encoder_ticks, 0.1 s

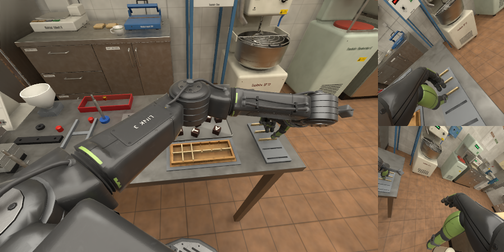R joints 144 78 -97 102 95 -98 24, 391 -414 348, 0 0 -100, 100 0 0, 96, tips 15 -12 123, 21 106 124, 4 106 125, -13 107 122, -28 104 102. L joints 87 -6 -90 65 51 -96 101, 564 -69 57, -1 0 -100, -86 -52 0, 14, tips 15 -33 124, 24 -61 125, 6 -61 126, -10 -40 66, -22 -39 59. Torso joints 399. Base. Head 27 47. Camera 94 31 488, 61 31 -73, 45 -89 0
3681,2931,946,3204,3132,928,2323,96,15,-12,123,21,106,124,4,106,125,-13,107,122,-28,104,102,3038,1977,1022,2787,2630,952,3192,14,15,-33,124,24,-61,125,6,-61,126,-10,-40,66,-22,-39,59,399,0,0,2048,2350,2577

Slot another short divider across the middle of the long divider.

3681,2931,946,3204,3133,928,2324,96,15,-12,123,21,106,124,4,106,125,-13,107,122,-28,104,102,3030,1969,1019,2771,2622,959,3201,14,15,-33,124,24,-61,125,6,-61,126,-10,-40,65,-21,-39,60,399,0,0,2048,2350,2577
